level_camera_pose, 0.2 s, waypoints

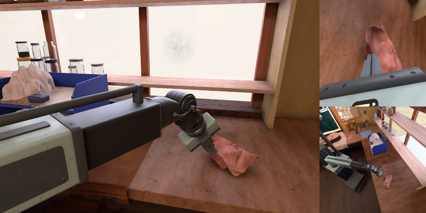R 166 377 615, 46 77 44, 78 -59 21, 2. Camera 425, 0 34 94, 100 1 0
R542594404546577544578441521002

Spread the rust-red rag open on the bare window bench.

R541598403541582539582448524000
